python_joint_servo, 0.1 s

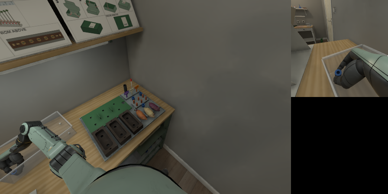R joints -45 50 40 48 -77 -30, 434 623 34, -56 9 -82, 15 99 1, 10, tips 20 35 149, 21 75 150, 8 54 76, -14 52 67. Torso joints 626. Base. Camera 108 -22 748, 68 -19 -71, -27 -96 0
arm.servo_j([-0.784, 0.873, 0.698, 0.838, -1.348, -0.524])
arm.gripper.move(0.010)
arm.move_thumb(0.020, 0.035, 0.149)
arm.move_index(0.021, 0.075, 0.150)
arm.move_middle(0.008, 0.054, 0.076)
arm.move_ring(-0.014, 0.052, 0.067)
torso.move(0.626)
base.move(0.000, 0.000, 0.000)

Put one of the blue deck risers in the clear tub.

arm.servo_j([-0.784, 0.873, 0.694, 0.838, -1.345, -0.527])
arm.gripper.move(0.000)
arm.move_thumb(0.021, 0.045, 0.146)
arm.move_index(0.022, 0.065, 0.147)
arm.move_middle(0.008, 0.053, 0.076)
